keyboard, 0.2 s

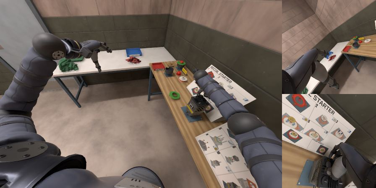R 458 525 469, 1 100 0, 100 -1 -5, 6, tips 17 32 107, 18 62 108, 7 44 70, -10 40 62, -22 39 55. L -189 230 460, 17 88 44, -32 47 -83, 96, tips 15 13 123, 24 -106 124, 6 -106 126, -10 -40 66, -22 -39 60. Base. Camera 1555, 0 72 69, 100 0 0

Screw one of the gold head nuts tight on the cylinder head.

R> x1 middle 0 0 1 ring 0 -1 1 little -1 0 1
